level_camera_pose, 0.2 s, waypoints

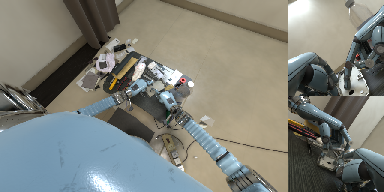R 103 653 239, -18 97 15, -35 -21 91, 0, tips 34 119 86, 32 167 127, 6 63 69, -9 58 62, -21 58 56. L 35 624 309, 38 90 23, -70 44 -56, 20, tips 17 -59 127, 16 -121 127, 7 -70 81, -9 -63 72, -21 -61 63. Camera 925, 0 93 36, 100 0 0
R526663310482597515465479591000t500500500i500500500m500500500r500500500l500500500 L509656327538590523430544444020t500500500i500500500m500500500r500500500l500500500

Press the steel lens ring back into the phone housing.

R527667308485599509465486593000t500500501i496480509r500500501l501500500 L508656328537590523430543443021t499501500m500500501l501500500
